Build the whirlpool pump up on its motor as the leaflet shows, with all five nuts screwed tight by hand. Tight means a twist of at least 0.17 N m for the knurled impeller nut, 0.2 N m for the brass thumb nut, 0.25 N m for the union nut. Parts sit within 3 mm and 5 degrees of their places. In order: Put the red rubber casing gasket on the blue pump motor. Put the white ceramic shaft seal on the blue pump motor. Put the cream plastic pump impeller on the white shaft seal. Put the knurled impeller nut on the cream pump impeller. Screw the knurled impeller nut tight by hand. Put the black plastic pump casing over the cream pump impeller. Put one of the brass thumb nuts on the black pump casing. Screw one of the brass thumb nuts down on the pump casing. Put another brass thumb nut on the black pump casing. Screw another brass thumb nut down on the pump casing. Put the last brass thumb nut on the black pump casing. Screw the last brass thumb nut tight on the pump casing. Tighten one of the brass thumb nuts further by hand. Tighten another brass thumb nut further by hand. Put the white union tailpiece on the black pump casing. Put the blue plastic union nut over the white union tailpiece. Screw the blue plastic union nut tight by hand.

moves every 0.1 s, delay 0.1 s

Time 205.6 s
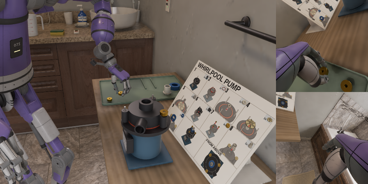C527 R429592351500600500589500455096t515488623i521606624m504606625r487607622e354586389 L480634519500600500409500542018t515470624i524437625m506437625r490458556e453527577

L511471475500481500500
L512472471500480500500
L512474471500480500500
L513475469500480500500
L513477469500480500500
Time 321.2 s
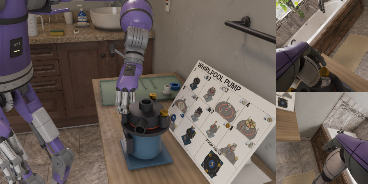C527 R429592351500600500589500455096t515488623i521606624m504606625r487607622e354586389 L491597420500600500519500598030t517477624i524431625m506432624r490459559e492517510

L500498500t499500500i499499500m501498501r500500505
L500488500500499500500t499500500i500499500
L503478500500497500500m500499500r500500502
L512474498500490500500e499479501
L522480495500484501500e498477498
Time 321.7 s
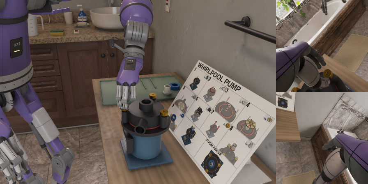C527 R429592351500600500589500455096t515488623i521606624m504606625r487607622e354586389 L492591420500600500516500599033t515477624i524430625m506430625r490460566e492515511

L529486493500481501500
L533490492500480500500
L534495493500480500500
L535497492500480500500
L535501492500480500500e499500487
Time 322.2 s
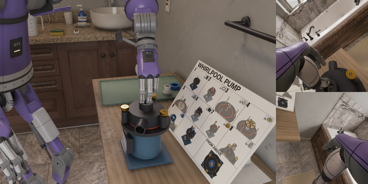C527 R429592351500600500589500455096t515488623i521606624m504606625r487607622e354586389 L507586416499600500482500598033t515477624i524430625m506429625r490460566e491507507

L533504492500480499500e500505485
L527511494500482499500
L520514496500484499500
L511510498500491499500
L505504499
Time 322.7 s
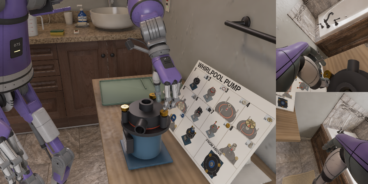C527 R429592351500600500589500455096t515488623i521606624m504606625r487607622e354586389 L521590413500600500452500588033t515477624i524429625m506429625r490460566e491509500

hold
L500500500500500500500
hold
L500501500t500498500i500502500m500502500
L499507499t500495500
L499513499t500498500
L499517499t500496499i500502499m500502499
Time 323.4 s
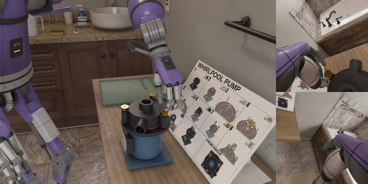C527 R429592351500600500589500455096t515488623i521606624m504606625r487607622e354586389 L522591413500600500452500587030t515476624i524431625m506431625r490460566e491510499

L500515500500498500500t500501500i500500501m501500500e501512498
L500510501501487500500i500499500m500499500e501514501
L500504501500475500500e501517502
L501500500500466499500e499512497
L501500500500459500500
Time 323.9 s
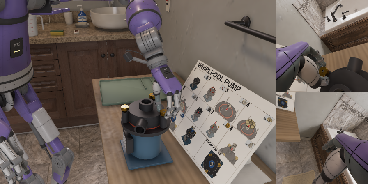C527 R429592351500600500589500455096t515488623i521606624m504606625r487607622e354586389 L521597413499600500437499578029t515475624i524431625m506431625r490460566e491516499

L500500499500454500500
L500500499500451500500e492506467
L500500500500450499500
L499500500501450499500
L499500500501450500500e482512455
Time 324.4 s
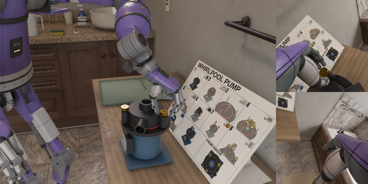C527 R429592351500600500589500455096t515488623i521606624m504606625r487607622e354586389 L522597413500600499400500509029t515475624i524431625m506431625r490460566e489521486

L499500499501449500500
L499500499501453500500t500497500i500501500m500502500
L498500500501469501500t500499500i500507500m500508500
Lt500499500i500503501m500502500e491509489
Lt501490498i499503500m500503499r500500499
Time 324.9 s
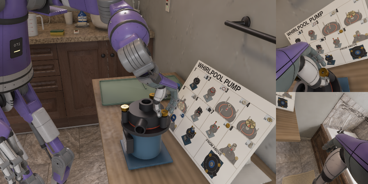C527 R429592351500600500589500455096t515488623i521606624m504606625r487607622e354586389 L522597413500600500423500436026t515474624i524433625m506434625r490460566e478528466

L500500501500504499500t502477493i499508497m500508496r500500497
L500500500500520499500t500501500i500506500m500504500r500500501
L502500500500539500500t499500500i501500500m500498501
L502500501500550501500t501486496i499506498m500504498r500499500
L500500500500552500500t503471489i498510495m500510495r500500497
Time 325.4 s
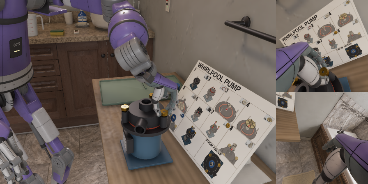C527 R429592351500600500589500455096t515488623i521606624m504606625r487607622e354586389 L522597413500600500409500458021t516473624i524437626m506437625r490460566e483527473

L500500501500553500500t503466486i498514495m499514494r500500497
L501500501499553500500t502468486i498514495r500500497e514490544
L501500501499553501500i498515495m499514494r500500497
L501500501500552501500t501468487
L501500501500545500500t500469487r500500497e504495522
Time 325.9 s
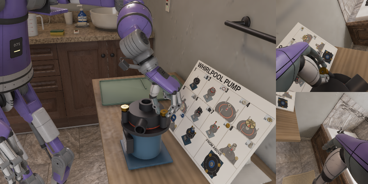C527 R429592351500600500589500455096t515488623i521606624m504606625r487607622e354586389 L521597413500600500412500547016t518469623i524438625m505438624r490459561e491523495

L501501501499539500500
L501501501499536500500t500471487m501513494r500499497
L501500500499534500500
L501500500500532500500t500472489i497514495r500499498
L501500500500532500500
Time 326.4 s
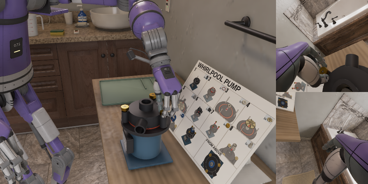C527 R429592351500600500589500455096t515488623i521606624m504606625r487607622e354587389 L521597413500600500462500593016t517469624i525438625m506437624r490459557e492523502

L501500500499530500500e496528493
L501500500499528501500m499513495r500499499
L501500500499525501500t499472488i498513495m499512495
L500501500500524500500t499473489
L500501500500518500500
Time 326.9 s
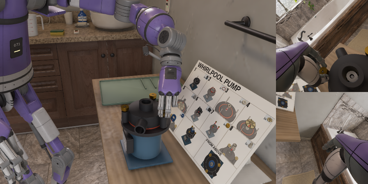C527 R429592351500600500589500455096t515488623i521606624m504606625r487607622e354586389 L521597413500600500512500599017t517469624i524438625m505437624r490457556e490534498

hold
L500500499
Lt499472488i497514495m501513494
Lt499474490i497513496m500513495
Lt499487496i499506498m500506498
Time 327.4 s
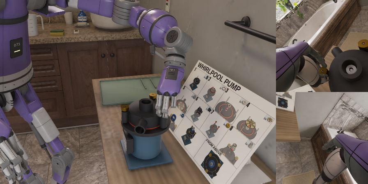C527 R429592351500600500589500455096t515488623i521606624m504606625r487607622e354586389 L521597413500600500527500596017t516469624i524438625m506437624r490457555e489535494

Lt501500500i501500500m499500500
L501501500500490500500t500501500i501499500m500499500
L501500500500473500500t500501500i500498500m500498500e507487524
L501500501500462500500t500501500i500497500m500498500
L500499500500463500500t500502500i500497500m500497500
L499500500499466500500i500497500e504472507
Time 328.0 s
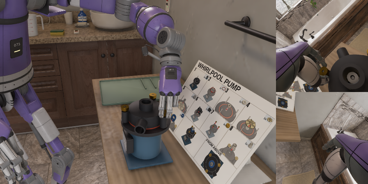C527 R429592351500600500589500455096t515488623i521606624m504606625r487607622e354586389 L522597413500600501497499600022t516472624i525435625m505435625r490457555e491531501

L499500500499467500500e503477501
L499500500500465501500i499500500e501496501
L499501500500463501500t500502500i499500500r500501504e499514499
L501499500500460500500t499502500m501499500r500503506
L502499499500455499500i500499500r500502508
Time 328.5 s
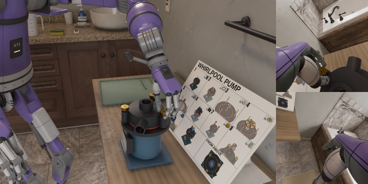C527 R429592351500600500589500455096t515488623i521606624m504606625r487607622e354587389 L521597413499600500440499580026t516474624i524433625m505433625r490458556e492525503

L501501499500450499500i500499500
L500500499500447499500m500499500r500500504e492507463
L500500500500454500500t499496500i500504500m500503500
L500499500501474500500t500490500i500509500m500507500r500500502
L500500501501491500500t500497500i499500500m500501500r500500501
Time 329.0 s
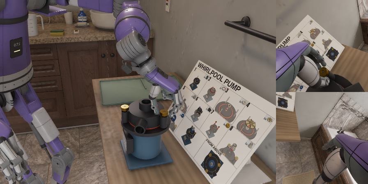C527 R429592351500600500589500455096t515488623i521606624m504606625r487607622e354586389 L522597413500600499401500511027t515475624i524432625m506432625r490460565e489529490

L500500501501499500500t501489497i499502499m500503499r500500499
L501501501500509500500t503477492i498508497m500508496r500500497
L501501500500530500500t504468486i498514495m499513494
L501500500500548500500r500500497e509493536
L501500500500557500500t503468486i498516494m500513495r500500497
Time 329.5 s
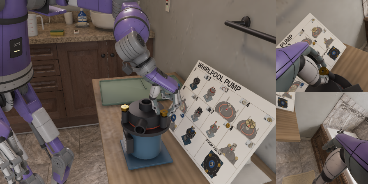C527 R429592351500600500589500455096t515488623i521606624m504606625r487607622e354586389 L521597413500600500402500520018t516470624i523436625m506438623r490460564e489530492

L501500499500554500500t500469487e505487526
L501499499499543500500t498470487i498517494m500511496r500500497
L500499498499531500500
L500500499499524500500m500511495r500499497
L500500499499524500500
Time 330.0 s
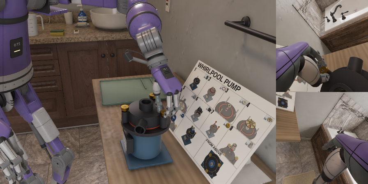C527 R429592351500600500589500455096t515488623i521606624m504606625r487607622e354586389 L522597413500600501446500584016t519468624i524436625m505439624r490460559e491525503

L500500499499523501500t497470486r500499498
L500500499500523501500
L499500499500524500500t496470486r500499499
L499500499500524499500
L499500499500524500500
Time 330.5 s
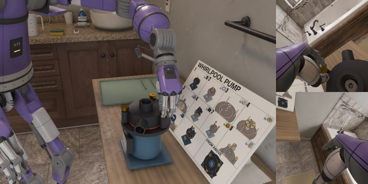C527 R429592351500600500589500455096t515488623i521606624m504606625r487607622e354586389 L522597413500600500484500599016t519468623i524436625m506439624r490458557e491530503

L499500499500524500500t496470487r500499499
L499500499500524500500
L498500499500521500500
L498500499500512500500t495471487m500510495
hold
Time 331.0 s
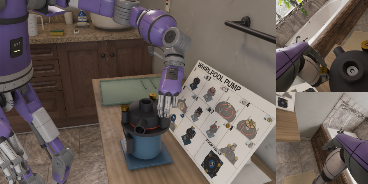C527 R429592351500600500589500455096t515488623i521606624m504606625r487607622e354586389 L522597413500600500523500597015t519468623i524436625m505440623r490457555e489536495

Lt492471487i498516494m500508496
hold
Lt496482494i499510497m501505498
Lt499497500i499502500m500501500
L498500500501494500500t500501500i499499500m500499500e503494506
L499500500501478500500t500501500i499498500m500498500
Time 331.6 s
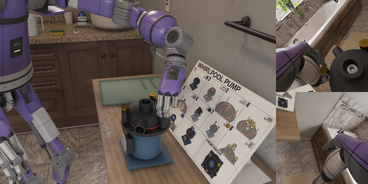C527 R429592351500600500589500455096t515488623i521606624m504606625r487607622e354586389 L522597413500600499526501597017t520470624i524436625m505440624r490457555e488536494

L499500501501465499500t499501499i500497500m500498500
L499500501500462500500t500501499i500497500m500498500
L499500500500464500500t500502500i500497500m500497500
L499500500500465500500t500501500i500499500e503486506
L499500500499465500500i500501500e501500504
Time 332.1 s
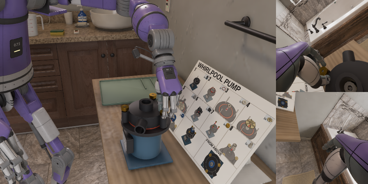C527 R429592351500600500589500455096t515488623i521606624m504606625r487607622e354586389 L522597413500600501469499595025t519473624i523432625m505435624r490457555e491528503

L500500500499466500500t496500501i500501501m502499502r500503511
L502499500499477500500t496496501i500506501m502497502
L501499499t496497501i500504500m501498501
L500500500500498500500t499495500i500507500
L500500500500501500500t500489497i499506498m500507498r500500499
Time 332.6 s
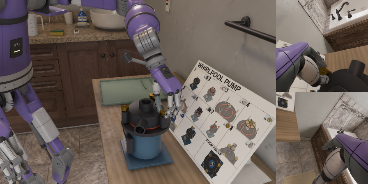C527 R429592351500600500589500455096t515488623i521606624m504606625r487607622e354586389 L522597413500600500435500576023t515472625i524436626m506432626r490460566e491528503

L501500500500508500500t503476491i498512495m499513495r500500497
L501501500500516500500t504466485i497517493m499517493
L501500500500522500500t504468486m499512495r500500497
L501499499500523500500t503467486i498518494m500513495r500500497
L500499499500524500500i498519493r500500497
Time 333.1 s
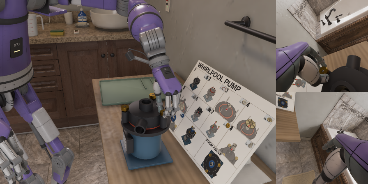C527 R429592351500600500589500455096t515488623i521606624m504606625r487607622e354586389 L522597413500600500454500589016t518468624i523437625m505438624r490460562e491528504

L500500499500524500500t499472488i498517494m500509496r500500497
L499500499499524500500t497471488m500509496r500499497
L498500499499524500500t494474489i496516494m500507497
L498500499500524500500t492476490i496516495m501505498r500499498
L498500499500524500500t490477491i497516495r500499498
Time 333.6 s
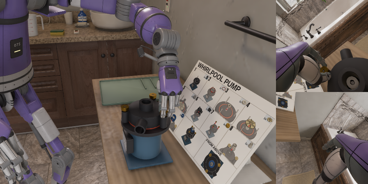C527 R429592351500600500589500455096t515488623i521606624m504606625r487607622e354587389 L522597413500600500493500600015t524468624i524437626m505440624r490459558e491533503

L500500500500524499500t490478491i498513496m501507497
L501500500500523500500t489478491i499511496r500499499
L501500500500516500500t488479492r500499499
hold
Lt488480492i499506498m500509496
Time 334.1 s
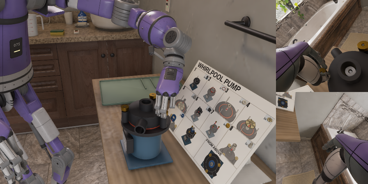C527 R429592351500600500589500455096t515488623i521606624m504606625r487607622e354587389 L520597413499600499527501596012t522467624i524442624m506437624r490457556e488537494

hold
Lt492484494i499504499m500508497
Lt495494498i499502499m500503499
L504500500501497499500t500501500i500500499m500499500
L505500500501484499500i500499500e504492515
L505500501501468499500t499501500i500499500m500498500
L503499501500460499500t498501500i500498500m500498500
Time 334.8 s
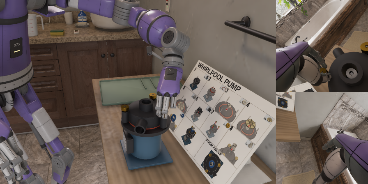C527 R429592351500600500589500455096t515488623i521606624m504606625r487607622e354586389 L521597413500600500514500599017t524469624i524439625m507436625r490457556e489536496

L501500501500461500500t497504500i500496500m500495500r500500501
L501500501500463500500t494506500i499494500r500501505e503485510
L500500501500463500500t493505500i499494500m500498500e501499506
L500500500499462500500t494499500i499499500m500501500r500502509
L500500499499472500500t497495500i500505500m500507500
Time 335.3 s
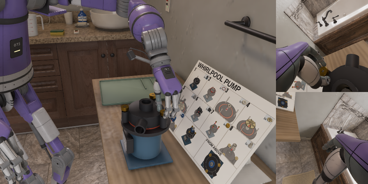C527 R429592351500600500589500455096t515488623i521606624m504606625r487607622e354586389 L521597413499600501449499586029t517475624i524432625m507431625r490458560e491529504

Li500509500m500510500
L500500500t500496500i500503500m500504500
L500500500500501500500t500498500
L500500500500508500500t501484495i499506498m499506497r500500498
L500500500500516500500t503472489i498513495m499512494r500500497
